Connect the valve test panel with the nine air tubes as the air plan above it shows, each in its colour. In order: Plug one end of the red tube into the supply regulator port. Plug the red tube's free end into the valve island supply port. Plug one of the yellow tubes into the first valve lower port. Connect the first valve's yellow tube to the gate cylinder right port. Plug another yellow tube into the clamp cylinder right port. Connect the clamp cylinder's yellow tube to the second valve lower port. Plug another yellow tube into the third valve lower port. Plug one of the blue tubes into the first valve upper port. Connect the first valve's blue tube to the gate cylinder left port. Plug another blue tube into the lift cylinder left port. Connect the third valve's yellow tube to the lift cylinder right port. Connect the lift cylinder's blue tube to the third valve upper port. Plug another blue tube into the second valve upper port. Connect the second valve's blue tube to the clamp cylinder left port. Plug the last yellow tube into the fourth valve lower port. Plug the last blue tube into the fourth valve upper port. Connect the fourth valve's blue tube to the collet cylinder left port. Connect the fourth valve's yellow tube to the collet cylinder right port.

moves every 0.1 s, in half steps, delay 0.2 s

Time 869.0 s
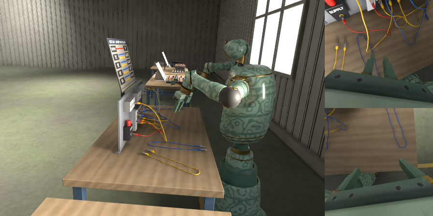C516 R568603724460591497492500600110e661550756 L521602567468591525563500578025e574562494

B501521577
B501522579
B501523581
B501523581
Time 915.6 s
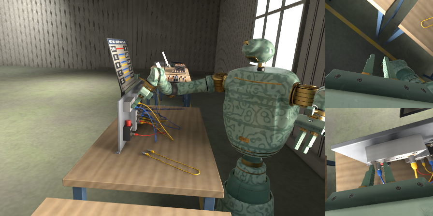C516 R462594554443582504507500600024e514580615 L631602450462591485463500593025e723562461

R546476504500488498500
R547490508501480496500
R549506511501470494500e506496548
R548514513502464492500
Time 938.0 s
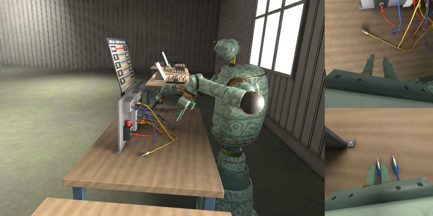C516 R477652742443581490483500598012e579602732 L520602535463591518544500590025e589562473

R518442485
R531428472498502500500
R541422460
R549420455498502498500
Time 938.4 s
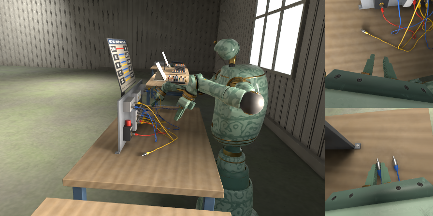C516 R480642740442581491483499599012e582599735 L520602535463591518544500590025e589562473

R553418452498502498500
R553418452498502500500
R553418452498504500500
R553416452498504498500
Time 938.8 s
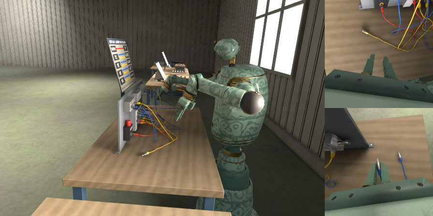C516 R490624731442581493486499599012e593590742 L520602535463591518544500590025e589562473

R550420449498504498500
R541432441
R531448431498504498500
R516470416
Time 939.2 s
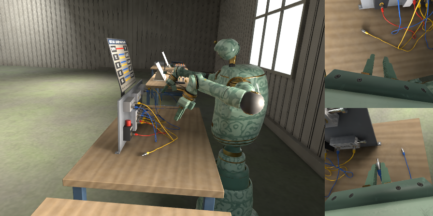C516 R501606720442581495490499600012e599578747 L520602535463591518544500590025e589562473

R503488402498504500500
R494498394498504500500
R493500392500504500500
R495500392500504500500
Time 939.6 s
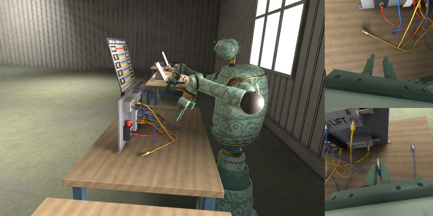C516 R503601701442581496493500600012e592580745 L520602535463591518544500590025e589562473

R494500394498504500500
R492500394498504500500
R493500392498504500500
R495500392498504500500e417498429
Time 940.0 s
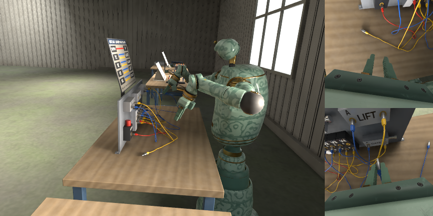C516 R501601677442581498497500600012e572586735 L520602535463591518544500590025e589562473

R494500394498506500500e421492421
R491502400e430486419
R485508409500504500500e441494422
R472526432500504500500
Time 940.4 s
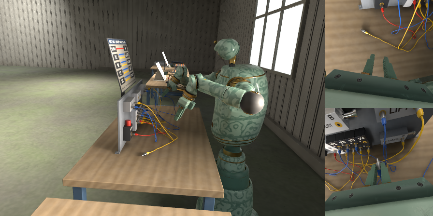C516 R500601653442581500500500600012e553585720 L520602535463591518544500590025e589562473

R456544460498504502500
R442560485498504502500
R433572500498504502500
R433568506
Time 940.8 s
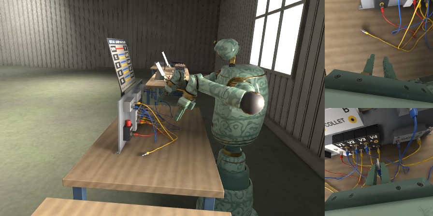C516 R492608640442582502504500600012e544588705 L520602535463591518544500590025e589562473

R439556507500502502500
R458534507
R476518507
R490508506
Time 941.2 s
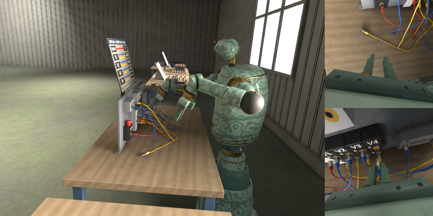C516 R478622640443582504506500600012e546597699 L520602535463591518544500590025e589562473

R497502503
hold
hold
R491500502
R481500502
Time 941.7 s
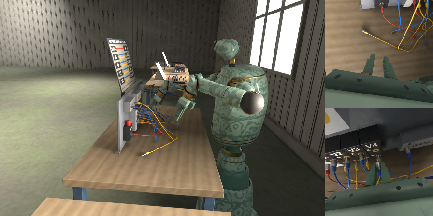C516 R476623641442581503506500600012e546598699 L520602535463591518544500590025e589562473

R477498501
R477498503
R477498503
R479498502
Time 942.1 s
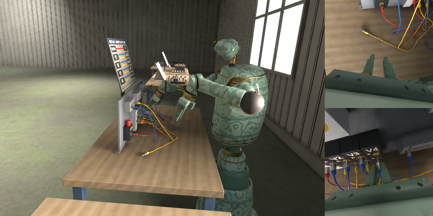C516 R473623641442582503506500600012e545597697 L520602535463591518544500590025e589562473

R481498502
R481500504
R481500504502502502500
R477500503501502504500
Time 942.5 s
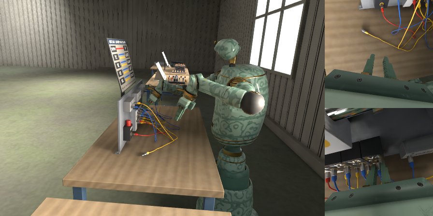C516 R469623641443582503506500600012e544596696 L520602535463591518544500590025e589562473

R479500504
hold
R495500503
R502500502500500502500
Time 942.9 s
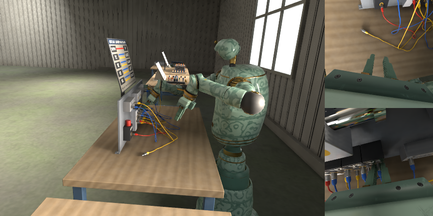C516 R467623641443582504506500600012e543595694 L520602535463591518544500590025e589562473

hold
hold
hold
hold
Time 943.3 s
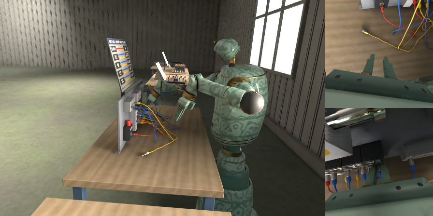C516 R467623641442582503506500600012e543596695 L520602535463591518544500590025e589562473

hold
hold
R502500502500500500510
hold
hold
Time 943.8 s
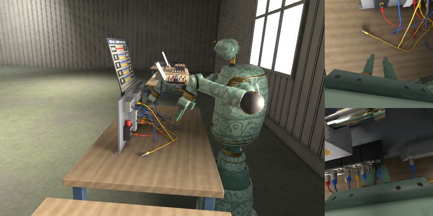C516 R467623641442581503506500600013e543596695 L520602535463591518544500590025e589562473

hold
R502498498
R504498499
R504500499500502500478
hold
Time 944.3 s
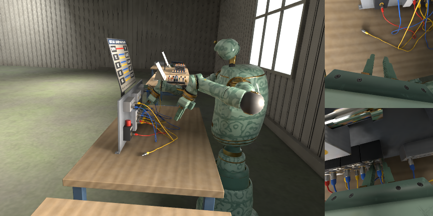C516 R467623642442581503506500600022e544596695 L520602535463591518544500590025e589562473

hold
hold
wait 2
R493500503
R489500504500498498500
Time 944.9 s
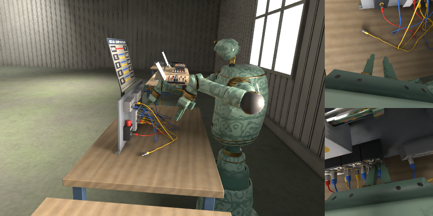C516 R467623641442581504507500600012e544596695 L520602535463591518544500590025e589562473

R483500504
R476500505
R476500505501498504500
R480500506501498506500
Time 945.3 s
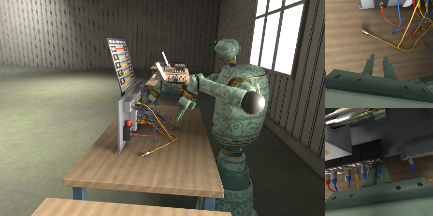C516 R467623641444583503506500600013e543595694 L520602535463591518544500590025e589562473

R481500504501502506500
R481500504501506504500
R481498504500504502500
R481498504500498500500
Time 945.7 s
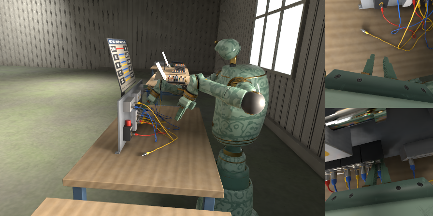C516 R467623641444583504506500600012e543595694 L520602535463591518544500590025e589562473

hold
R485500505501500506500
R493500503
R502500502
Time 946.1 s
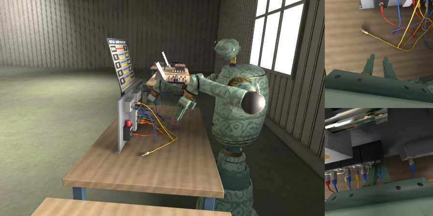C516 R467623641446584503506500600012e542595693 L520602535463591518544500590025e589562473

hold
R502500502
hold
hold
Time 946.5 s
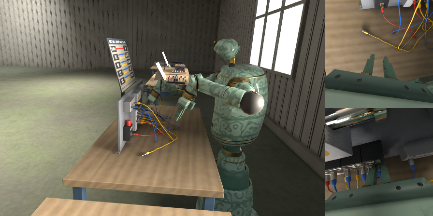C516 R467623641443582504506500600012e543596695 L520602535463591518544500590025e589562473

R502500502500500500513
hold
R502498500
hold
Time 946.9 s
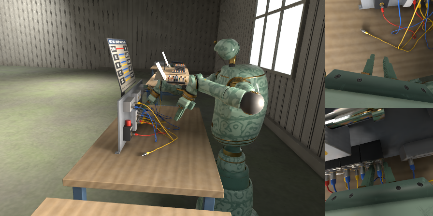C516 R467624642443582503506500600025e543596695 L520602535463591518544500590025e589562473

R502498498
R508492500
R515484499
R527470498
R537458498
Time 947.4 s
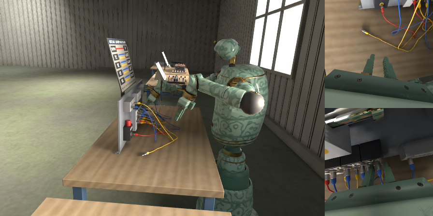C516 R468623642443582504506500600025e544596695 L520602535463591518544500590025e589562473

R542444497500504498500e494472511
R544432497500510498500
R543418499500514498500
R542412505500518498500
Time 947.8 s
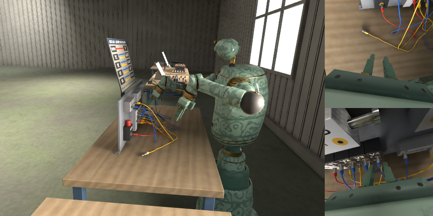C516 R475614641443582504507500600025e543593698 L520602535463591518544500590025e589562473

R538418523500518500500
R533428544500518500500
R527444571500520498500
R523458591500520498500
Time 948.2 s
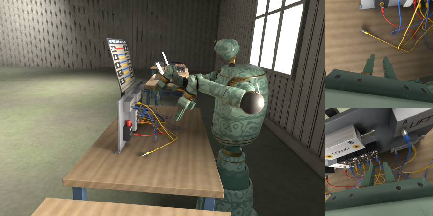C516 R483596643443582510519500598025e540580700 L520602535463591518544500590025e589562473

R519470600500520498500e535470567
R514478605500520498500e539486564
R509488608500520500500
R507494610500520500500
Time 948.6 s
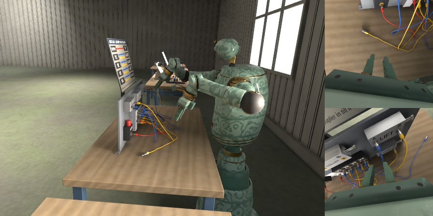C516 R488586661445582519533500594025e545569713 L520602535463591518544500590025e589562473

R505500610502518500500
R505498610502518500500e547512545
R505498608500520500500e545514538
R505498608500520500500
